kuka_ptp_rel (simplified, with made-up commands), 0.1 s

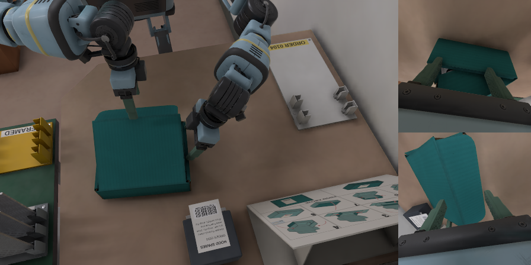R joints 131 14 -88 84 90 -93 -12, 561 -26 202, 17 -2 -99, -98 14 -17, 75. L joints 107 20 -68 60 92 -86 -63, 640 97 89, -6 -42 -91, 99 -16 1, 85. Torso joints 358. Base. Camera 1015 36 799, -48 11 -87, 23 97 0

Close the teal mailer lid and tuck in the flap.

R: PTP_REL {A1 -0.15, A2 2.02, A3 0.36, A4 5.26, A5 0.18, A6 -0.23, A7 3.25}
L: PTP_REL {A1 -0.04, A2 0.03, A3 0.00, A4 0.06, A5 -0.01, A6 0.02, A7 0.02}
L: GRIP(84.9)
